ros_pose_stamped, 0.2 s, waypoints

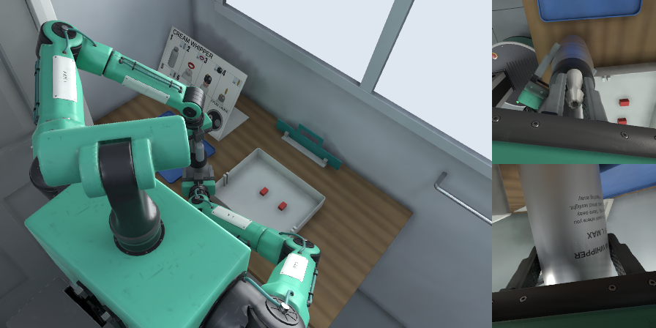R 502 290 107, 69 66 -30, -69 72 0, 79. L 504 302 226, 1 0 -100, 93 -36 0, 21. Base. Camera -99 -277 1270, 51 31 -80, 60 -79 7
right_pose: {position: {x: 0.5021, y: 0.2899, z: 0.1072}, orientation: {x: -0.300, y: 0.750, z: 0.220, w: 0.547}}
right_gripper: {position: 0.0794}
left_pose: {position: {x: 0.5039, y: 0.3023, z: 0.2264}, orientation: {x: 0.825, y: 0.565, z: 0.003, w: 0.001}}
left_gripper: {position: 0.0205}
base: {forward: 0.0000, left: 0.0000, turn_left: 0.000}

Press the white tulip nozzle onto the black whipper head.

right_pose: {position: {x: 0.5021, y: 0.2902, z: 0.1072}, orientation: {x: -0.302, y: 0.750, z: 0.218, w: 0.547}}
right_gripper: {position: 0.0689}
left_pose: {position: {x: 0.5039, y: 0.3035, z: 0.2266}, orientation: {x: 0.824, y: 0.566, z: 0.002, w: 0.000}}
left_gripper: {position: 0.0003}
